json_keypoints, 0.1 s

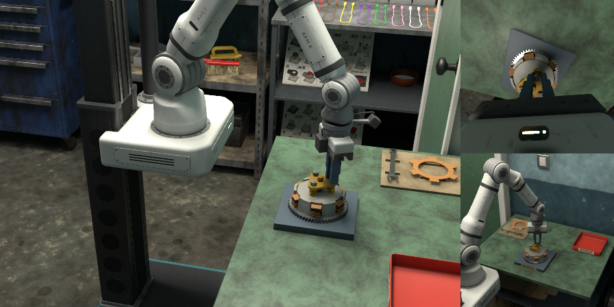R 493 -163 112, 0 0 -100, 43 -90 0, 16. Base. Camera 555 -1464 890, -20 85 -49, 97 24 1
{"arm": {"points": [492.6, -163.7, 231.7, 484.8, -147.0, 111.8, 500.4, -179.7, 111.7]}, "base": [0.0, 0.0, 0.000]}

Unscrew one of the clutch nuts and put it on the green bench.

{"arm": {"points": [492.6, -163.7, 231.7, 487.9, -153.7, 111.7, 497.2, -172.9, 111.7]}, "base": [-0.2, 0.0, 0.000]}
